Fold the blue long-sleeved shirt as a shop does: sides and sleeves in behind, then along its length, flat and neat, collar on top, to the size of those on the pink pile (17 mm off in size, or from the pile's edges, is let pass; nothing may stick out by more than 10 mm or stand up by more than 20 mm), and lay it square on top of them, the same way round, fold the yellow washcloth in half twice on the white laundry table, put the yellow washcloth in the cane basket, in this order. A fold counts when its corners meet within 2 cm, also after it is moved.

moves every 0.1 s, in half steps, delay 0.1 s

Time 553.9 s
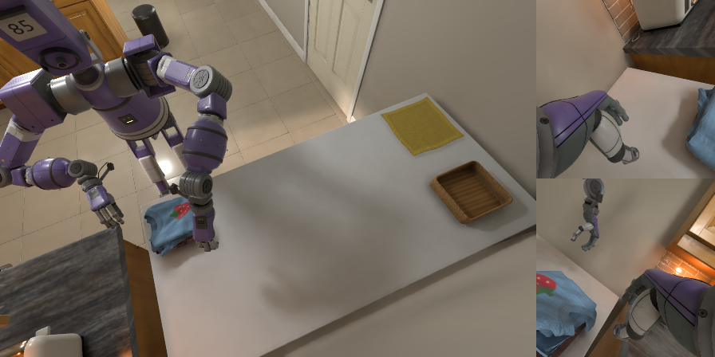C562 R341716332533581452546441434047t515516624i521578625m504578625r487578622e237688369 L429707314500599514503486599051t515486624i521420625m504420625r487419621e443633401

R504500499500498500500 L508500507500498500500 B501503494
R507500500500498500500 L508500511500498500500 B501503493
R507500500500496500500 L510500513500496500500 B501503491
R506500501500496500500 L510500513500496500500 B501503490
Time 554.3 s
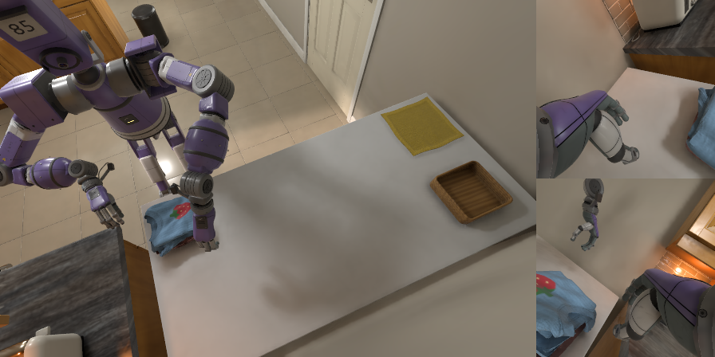C562 R341716332533581452546441433047t515516624i521578625m504578625r487578622e238688371 L430707314500599514503486599051t515486624i521420625m504420625r487419621e445633400

R506500501500496500500 L510500513500496500500 B501504489
R510500503500494500500 L512500516500494500500 B501504488
R511500502500494500500 L515500516500494500500 B501504487
R510500500500494500500 L515500519500494500500 B502505486
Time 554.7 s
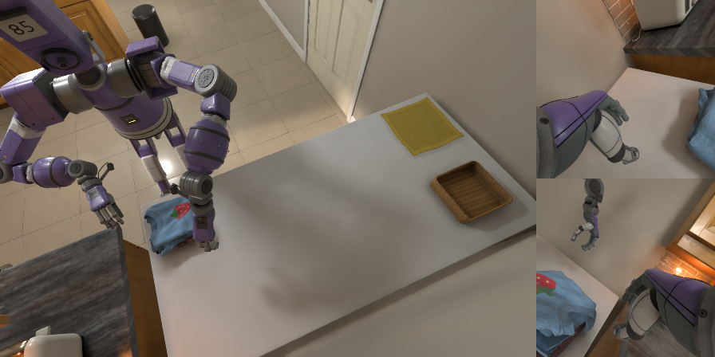C562 R341716332533581452546441434047t515516624i521578625m504578625r487578622e237688374 L429707314500599514503486599051t515486624i521420625m504420625r487419621e447632400

R510500500500494500500 L515500519500494500500 B502506485
R513500500500494500500 L517500522500494500500 B502506483
R514500502500494500500 L517500522500494500500 B502506483
R511500502500494500500 L517500522500494500500e510490520 B502506482
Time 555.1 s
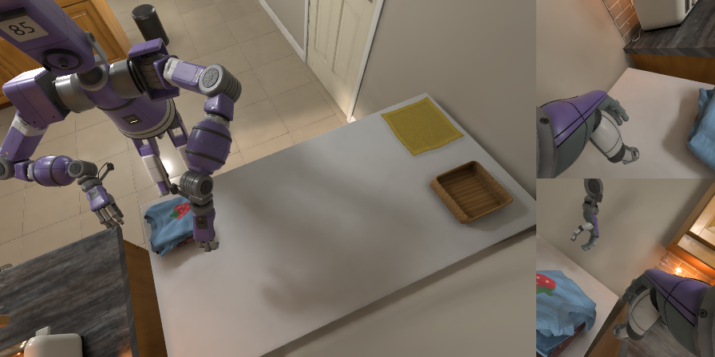C562 R341716332533581451546441433047t515516624i521578625m504578625r487578622e238688378 L430707314500599514503486599051t515486624i521420625m504420625r487419621e451631399

R513500500500492500500 L518500524502492499500 B502506482
R514500502500492500500 L519500525500492500500 B502507481
R514500502500492500500 L519500525500492500500 B502507480
R516500501500492500500 L522500526500492500500 B503508479
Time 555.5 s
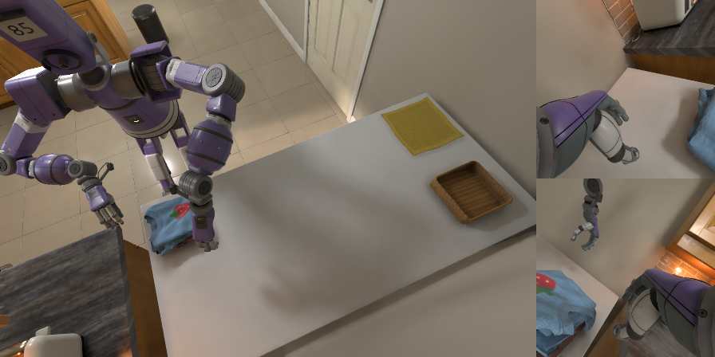C562 R341716332533581451546441434047t515516624i521578625m504578625r487578622e238688383 L429707314501599514503486599051t515486624i521420625m504420625r487419621e455630397

R516500501500492500500 L521500527500492500500 B503508478
R516502501500492500500 L522500529501492502500 B503508478
R516500501500490500500 L523500530502492499500 B502508477
R517500502500490500500 L523500530502490499500 B502508477
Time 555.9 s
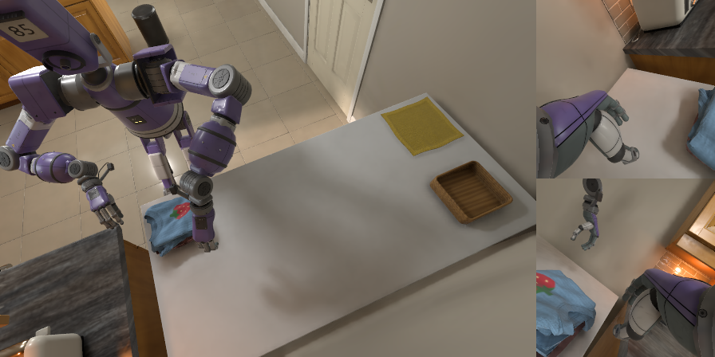C562 R340716332533581451546441433047t515516624i521578625m504578625r487578622e239689388 L429707314501599514503486599051t515486624i521420625m504420625r487419621e459630395

R517500502500490500500 L523500530500490500500 B503508477
R517500502500490500500 L524500532500490500500e518500534 B503508476
R517500499502490499500 L524500532500490500500e517500532 B503508475
R516500501500492500500 L524500532500490500500e518502534 B503509475
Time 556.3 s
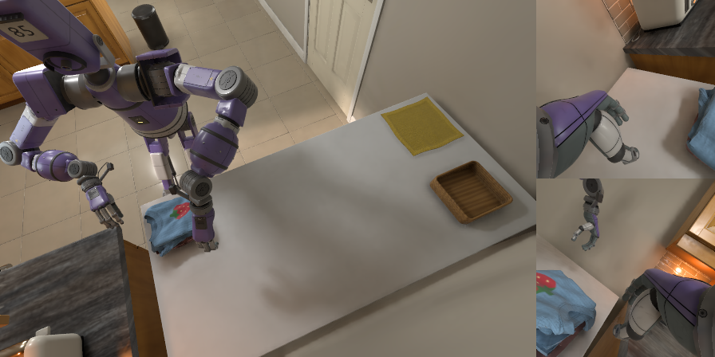C562 R340716332533581452546441433047t515516624i521578625m504578625r487578622e240689393 L429707313501599514503486599051t515486624i521420625m504420625r487419621e464630393

R517500502500492500500 L524500532500492500500 B503509475
R518500501500490500500 L524500532500492500500 B503509476
R518500501500490500500 L524500532501490502500 B503509476
R517500502500490500500 L523500530502490499500 B503509476
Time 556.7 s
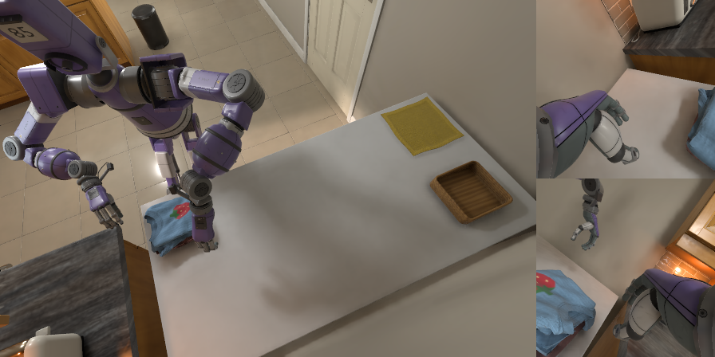C562 R340716332533581451546441433047t515516624i521578625m504578625r487578622e242689398 L429707313500599514503486599051t515486624i521420625m504420625r487419621e469632391

R518500501500490500500 L523500530500490500500 B503508475
R517500499500490500500 L524500532500490500500 B503508476
R516500501500490500500 L523500530500490500500 B503508476
R517498502500492500500 L523500530500492500500 B502508477
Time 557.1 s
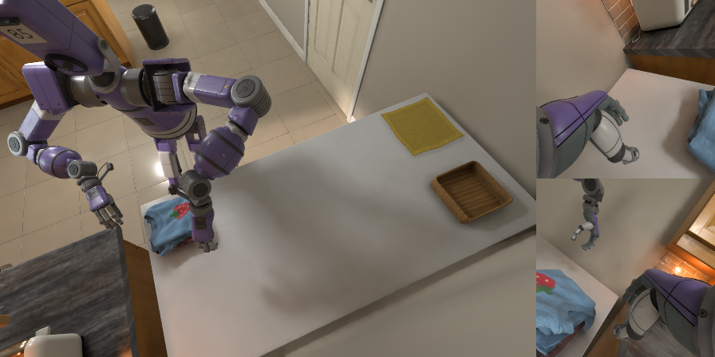C562 R340716332532581451546441433047t515516624i521578625m504578625r487578622e244689403 L429707313500599514503486599051t515486624i521420625m504420625r487419621e474636389

R517500502502492499500 L523500530502492499500 B502509476
R517500502500490500500 L523500530502490499500 B503509477
R516500501500490500500 L522502529500492500500 B503508478
R514500499500492500500 L521502527500492500500 B503507478
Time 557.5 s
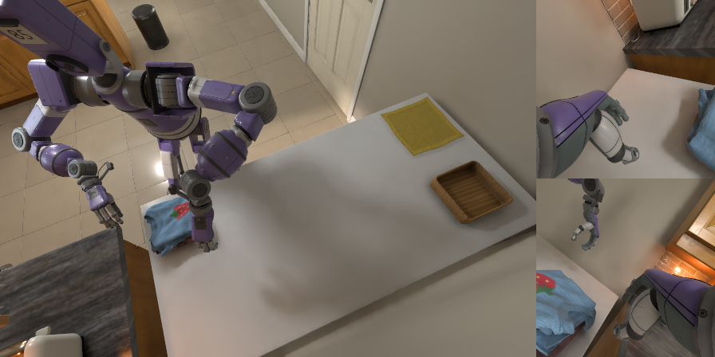C562 R340716332533581451546441433047t515516624i521578625m504578625r487578622e246689407 L429707313501599514504486599051t515486624i521420625m504420625r487419621e478642387

R513500500500492500500 L521500527500492500500 B502507479
R514500502500492500500 L521498527500492500500 B502507480
R515500503500492500500 L521498527500492500500 B502507480
R516500501500492500500e499494486 L518500524500492500500 B503507480
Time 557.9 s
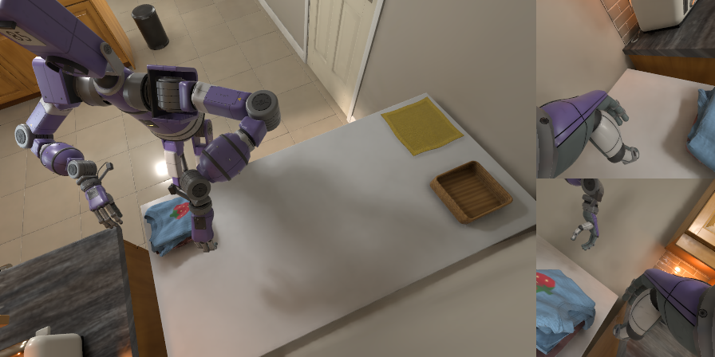C562 R340716333532581451546442433047t515516624i521578625m504578625r487578622e248688411 L428707313501599514504486599051t515486624i521420625m504420625r487419621e481648386

R512500499500492500500e499494486 L517502522502492499500 B502507482
R510500500500494500500e500496490 L516502521502494499500 B502506483
R511500502500494500500 L517500522501494502500 B502506483
R511500502500494500500 L516498521500494500500e506530528 B502506484
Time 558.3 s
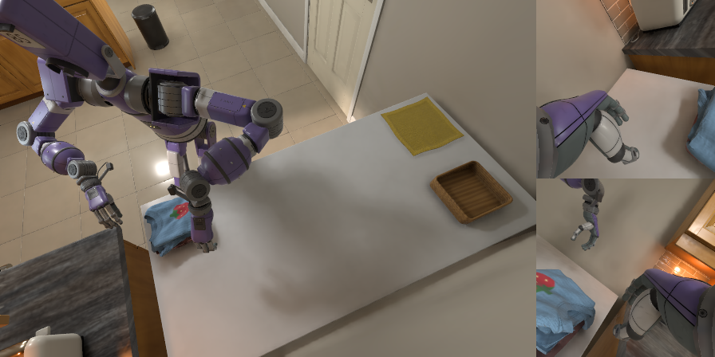C562 R339716332532581451546441433047t515516624i521578625m504578625r487578622e249687413 L428707313500599514504486599051t515486624i521420625m504420625r487419621e483654384

R510500500500494500500 L513500518500494500500e504532525 B502505485
R510500500500494500500 L514500515500494500500 B502504487
R508500501 L512500516500496500500 B501504488
R508502501500496500500 L511502517500496500500 B501504489
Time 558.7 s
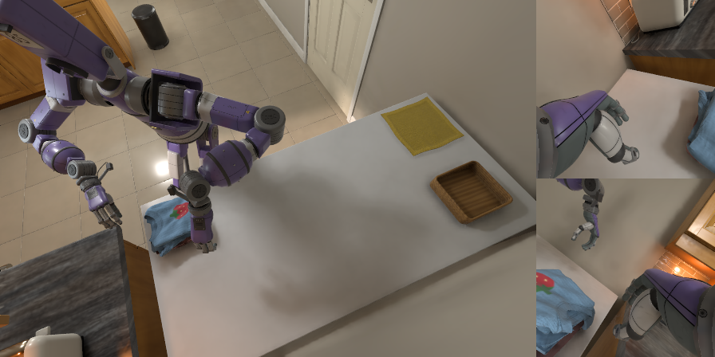C562 R339716332532581451545442433047t515516624i521578625m504578625r487578622e251687415 L428707313501599514504486599051t515486624i521420625m504420625r487419621e483660383

R508498501500496500500 L511500514500496500500 B501504490
R506498501500496500500 L510500510502496499500 B501504490
R504500499500496500500 L506500508 B501503492
R503502500 L504500509500498500500 B501502493
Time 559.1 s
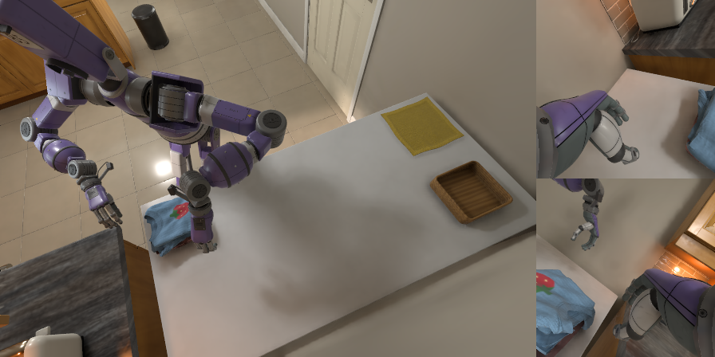C562 R339716332532581451545441433047t515516624i521578625m504578625r487578622e252686416 L428707313501599514504486599051t515486624i521420625m504420625r487419621e484663382

R503500500500498500500 L506500508 B501502495
R503500500 L505500506500498500500 B500502496
R503500500 B500501497
R503500500 L501500502 B500500498
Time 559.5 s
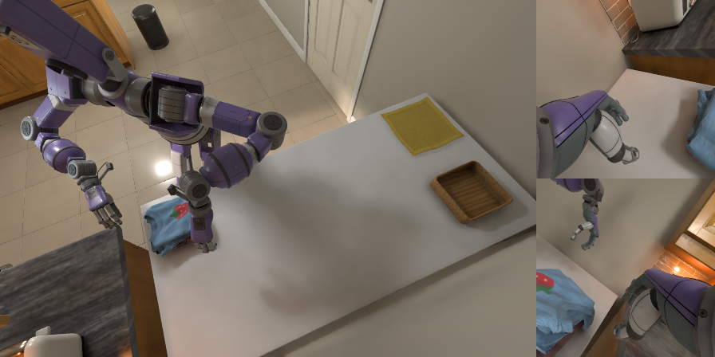C562 R339716332532581451545442433047t515516624i521578625m504578625r487578622e252686417 L428707313501599514504486599051t515486624i521420625m504420625r487419621e484664381

hold
hold
hold
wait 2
L504498499500502497500
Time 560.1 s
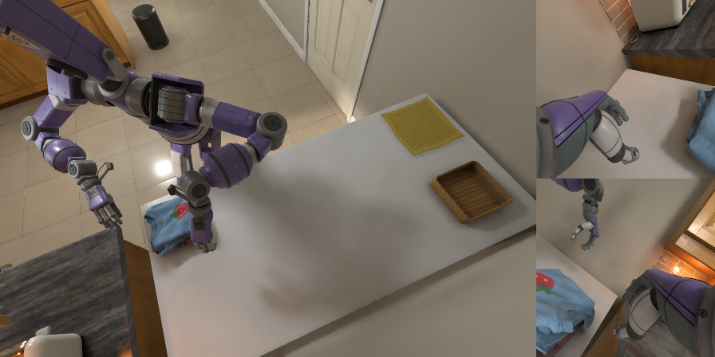C562 R339716332532581451545441433047t515516624i521578625m504578625r487578622e252686417 L428707313501599514504486599051t515486624i521420625m504420625r487419621e484664381

L512496496501504494500
L518494494504506492500e501486494
L523492490506508488500e503476490
L526490488506512485500e502470486
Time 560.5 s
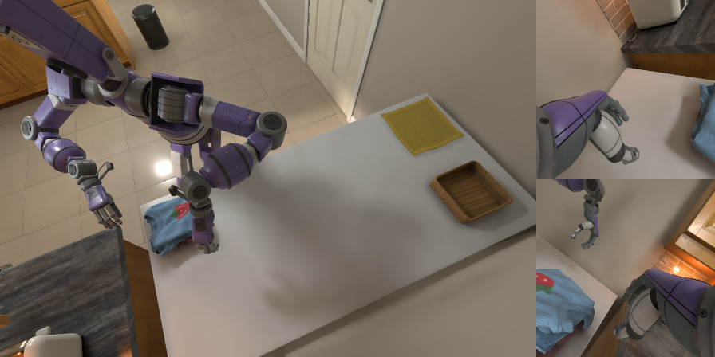C562 R339716332532581451545441433047t515516624i521578625m504578625r487578622e253686417 L432706312508598516508483598051t515486624i521420625m504420625r487419621e484662380

L529484485507516482500e501470484
L529480483508520481500e500466480
L526476478509522483500e498460474
L520476477511526482500e493466468
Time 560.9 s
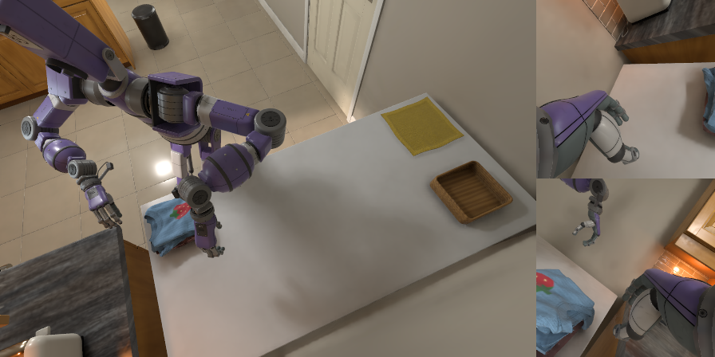C562 R339716332532581451545441433047t515516624i521578625m504578625r487578622e252687417 L439702308523595520519475595051t515486624i521420625m504420625r487419621e483654376

L512472473512530483500e488472464
L503472470513536485500e484472457
L491474469516540488500e479474453
L479478469518544491500e474478447
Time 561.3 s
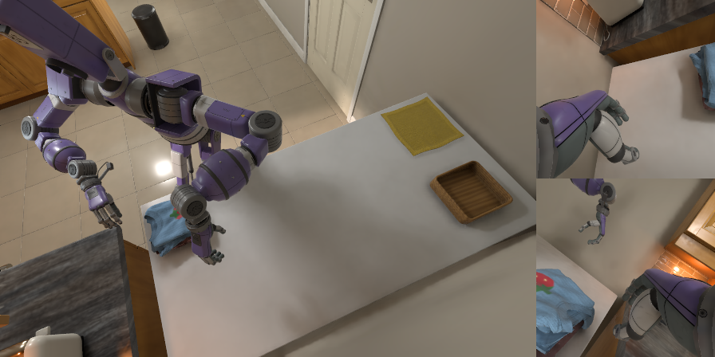C562 R339716332532581451545441433047t515516624i521578625m504578625r487578622e253686417 L440696302539590521540463584051t515486624i521420625m504420625r487419621e480648367

Re499504498 L467484470518546497500e472492446
Re501500502 L457488470518550504500e469504446
L444498472520556510500e461514442
L435510474521558517500e459526443
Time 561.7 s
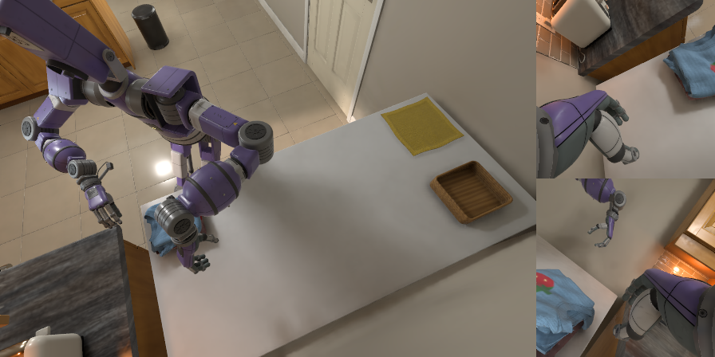C562 R339716332532581451545441433047t515516624i521578625m504578625r487578622e252687417 L431693295545588518567454558051t515486624i521420625m504420625r487419621e473648355

L434516482520554523500e461538452
L433520488519554528500e460548457
L435526494517552535500e462554466
L440534498516546541500e463562475
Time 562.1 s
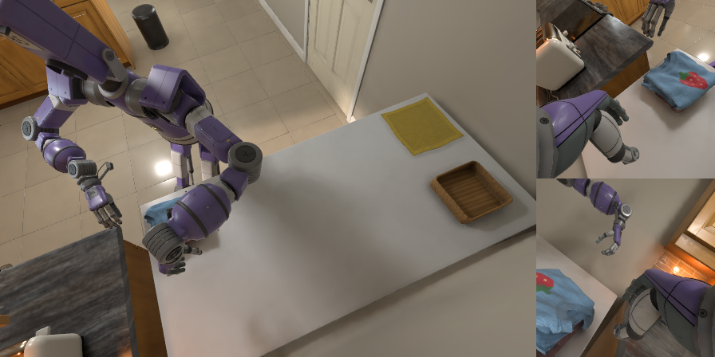C562 R339716332532581451545441433047t515516624i521578625m504578625r487578622e252687417 L414699292529595514594469514051t515486624i521420625m504420625r487419621e464658345

L447538503514542545500e466566485
L452540506510538550500e470570493
L462544509507530552500e472572503
L470546513506524554500e476574511
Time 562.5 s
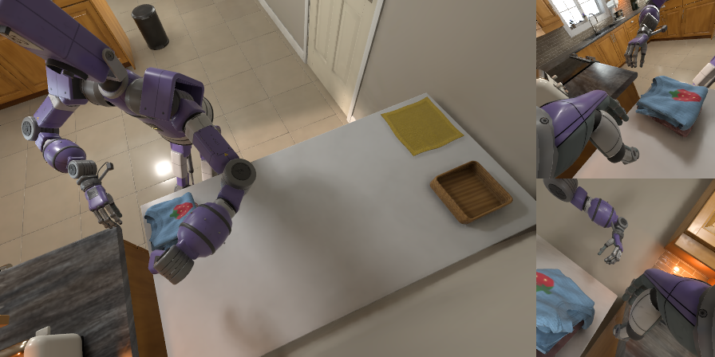C562 R339716332532581451545441433047t515516624i521578625m504578625r487578622e253687417 L403708294495598518599507487051t515486624i521420625m504420625r487419621e457673344

L480544513504518552500e478568517
L488546514503512550500e480566520
L495542514501506547500e483560528
L502540516499500541500e487552530
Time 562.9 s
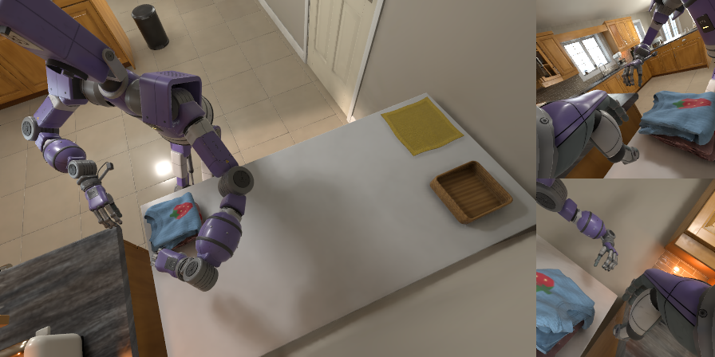C562 R339716332532581451545441433047t515516624i521578625m504578625r487578622e253687417 L400716297465591521590539480051t515486624i521420625m504420625r487419621e453688348

L507540515499496538500e489546531
L510536513499496531500e491538527
L510532513498494527500e494532525
L508524511499494521500e497526522
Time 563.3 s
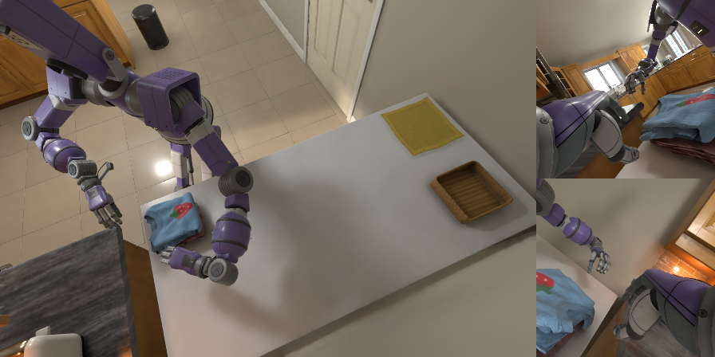C562 R339716332532581451545441433047t515516624i521578625m504578625r487578622e253687417 L401724300440578517576563482051t515486624i521420625m504420625r487419621e451697355

L509518508498494514500e496518518
L505514506499496508500
L502504503498498504500
hold
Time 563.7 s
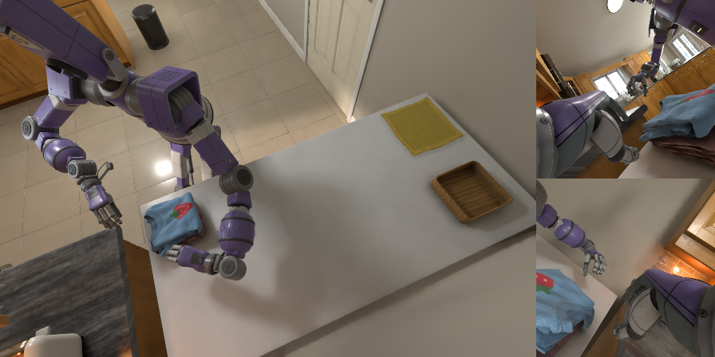C562 R339716332532581451545441433047t515516624i521578625m504578625r487578622e253687417 L402726301435574515572567484051t515486624i521420625m504420625r487419621e451700358

L500500500
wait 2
L500500500501502502500
L498500501502502506500t500499500r500501500
L497502502503504508500m500501500
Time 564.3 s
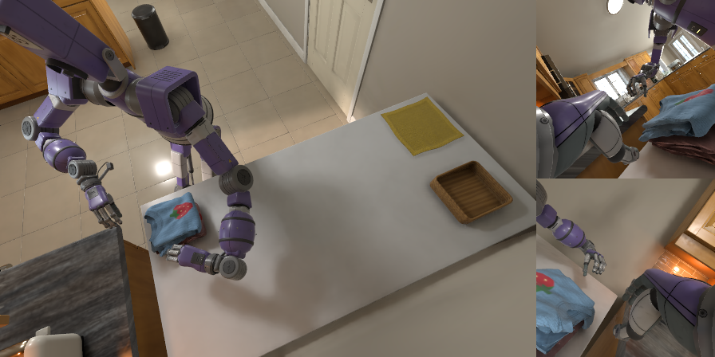C562 R339716332532581451545441433047t515516624i521578625m504578625r487578622e253687417 L401726301433572516570569483051t515486624i521420625m504420625r487420621e450700357

L495502504503504508500m500501500
L492502503502504509500t500495500i500502500
L492502503502504509500t500499500m500502500r500501500
L491504504503504508500t500495499i500503500
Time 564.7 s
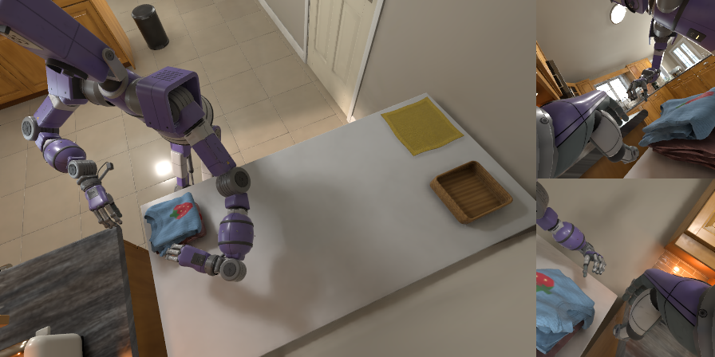C562 R339716332532581451545441433047t515516624i521578625m504578625r487578622e253687417 L400726302429568520565574482047t515484624i521422625m504421625r487421621e447700356

L488504507503506510500t500501500i500501500m500502500r500502500
L485504507504506512500t500501500
L485504507503504510500t500501500r500502500
L483506508503504510500i500501500m500501500
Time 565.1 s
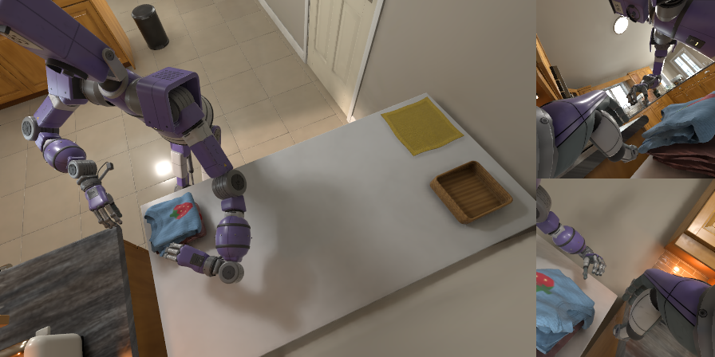C562 R339716332532581451545441433047t515516624i521578625m504578625r487578622e253687417 L397727304425562524559579482046t515484624i521423625m504423625r487422621e444702354

L482506509504506512500t500499500m500502500
L479506509504506512500t500495500i500502500r500501500
L480508507503506510500t500499500r500501500
L479508509503506510500t500496500i500502500m500501500r500501500
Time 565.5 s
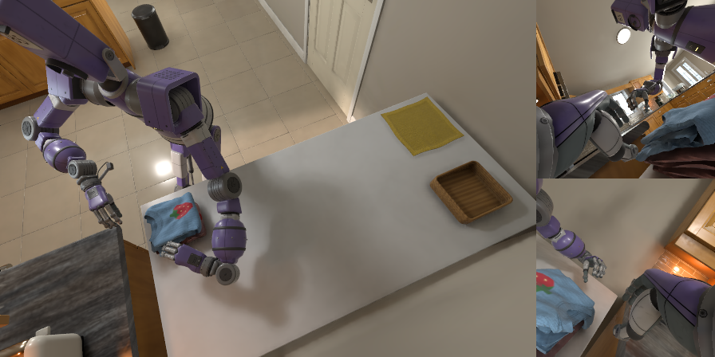C562 R339716332532581451545441433047t515516624i521578625m504578625r487578622e253687417 L392728306421553529550585482041t515481624i521424625m504424625r487424621e439703353

L479506509504504509500t500501500i500501500
L477508510502502506500
L477508510
L474510512
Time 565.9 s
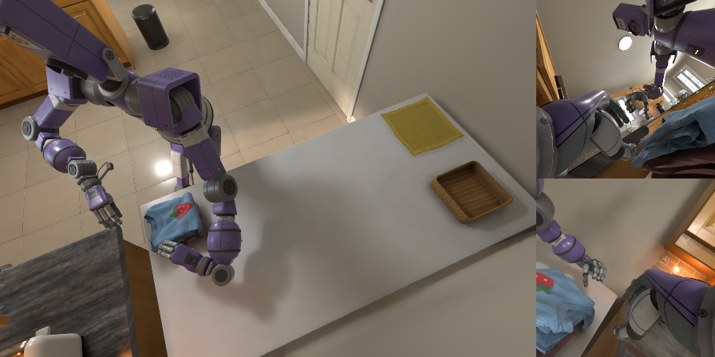C562 R339716332532581451545441433047t515516624i521578625m504578625r487578622e253687417 L387730308419550531547587482041t515481624i521425625m504425625r487424621e435705353

L474510512
L474510509
L474510509
L477508510
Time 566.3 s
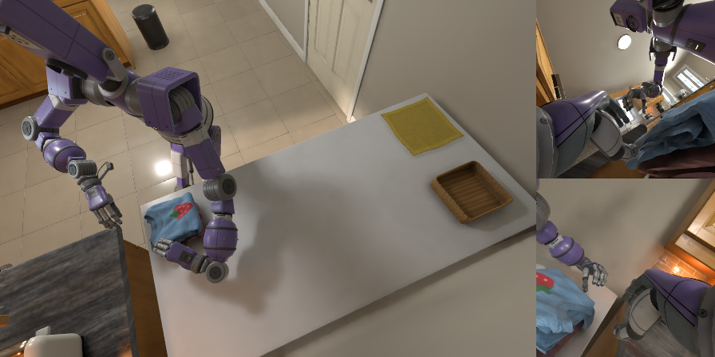C562 R339716332532581451545441433047t515516624i521578625m504578625r487578622e253687417 L382732310419550531547587482041t515481624i521425625m504425625r487424621e434708356

L483506508
L491506504
L496502501
hold
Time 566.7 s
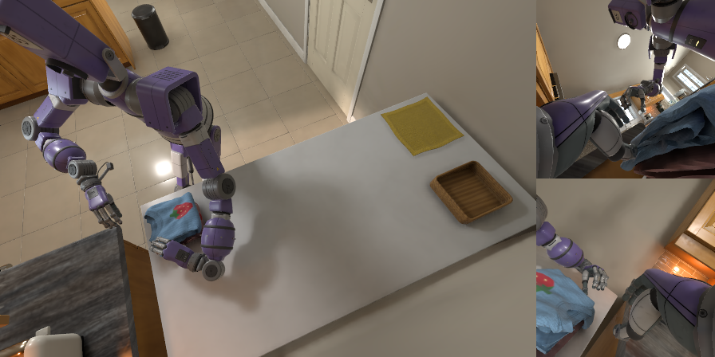C562 R339716332532581451545441433047t515516624i521578625m504578625r487578622e253687417 L379733311419550531547586482041t515481624i521425625m504425625r487424621e433709357

hold
L498502501
L497504502
L494506502
L492504503500502500500
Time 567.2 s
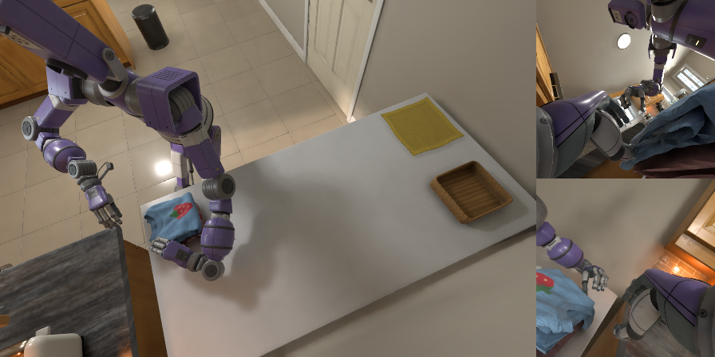C562 R339716332532581451545441433047t515516624i521578625m504578625r487578622e253687417 L378734311419550531547587482041t515481624i521425625m504425625r487424621e432710357

L492502503
L492502503
L494500505
L494500505
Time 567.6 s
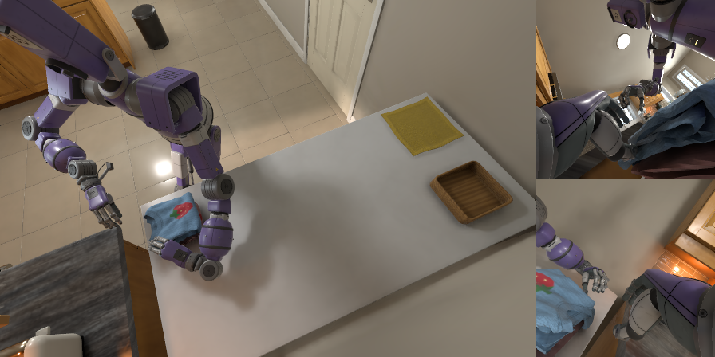C562 R339716332532581451545441433047t515516624i521578625m504578625r487578622e253687417 L377734312419550531547586482041t515481624i521425625m504425625r487424621e432710357

L492500503
L492500503
L492500503
L491500504
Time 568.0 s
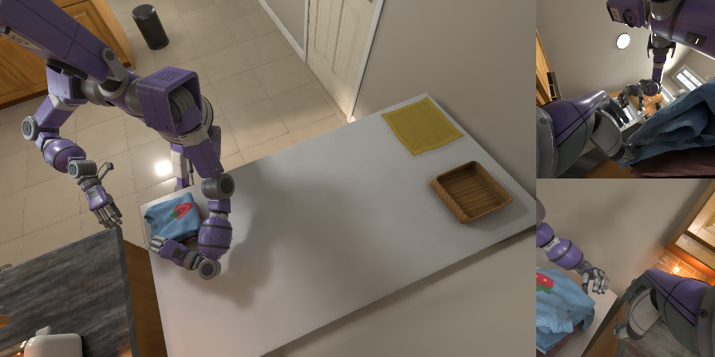C562 R339716332532581451545441433047t515516624i521578625m504578625r487578622e253687417 L375734313419550531547586482041t515481624i521425625m504425625r487424621e431711358

L491500504
L491500504
L491500504
L491500504
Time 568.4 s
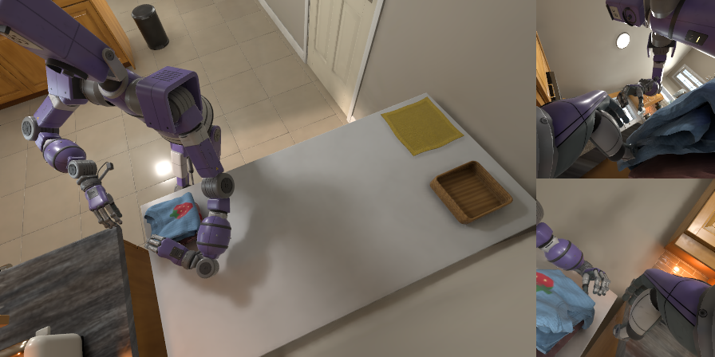C562 R339716332532581451545441433047t515516624i521578625m504578625r487578622e253687417 L373734314419550532547586482041t515481624i521425625m504425625r487424621e431712359

L490500503
L490500503e504500502
L491498504
L492498503t500501501
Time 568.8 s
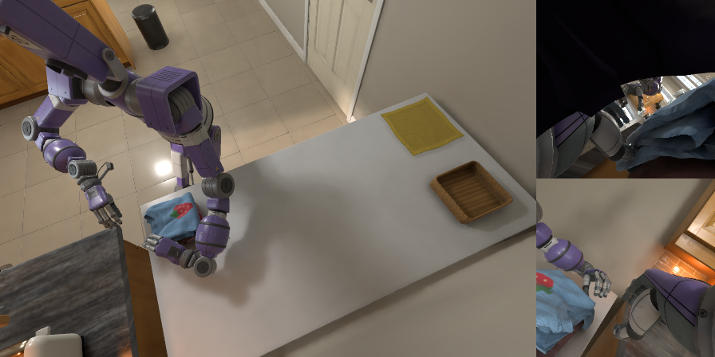C562 R339716332532581451545441433047t515516624i521578625m504578625r487578622e253687417 L371734315420550532547586482041t515481624i521425625m504425625r487424621e432712360

L492500503
L492498503
L495498504
L495498504
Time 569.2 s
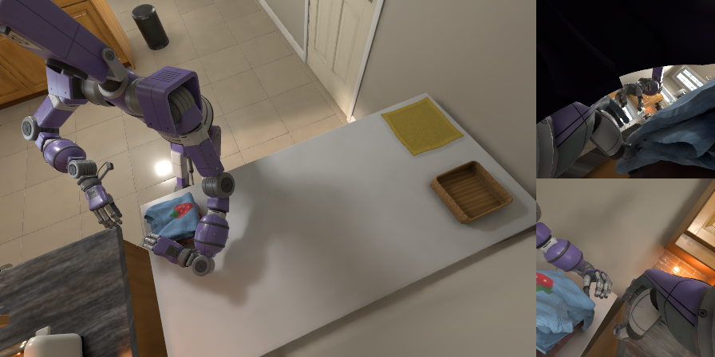C562 R339716332532581451545441433047t515516624i521578625m504578625r487578622e253687417 L370733316419550531547586482042t515482625i521425625m504425625r487424621e431713361

L497496502
L497494502t500499499
L498492501
L498492501
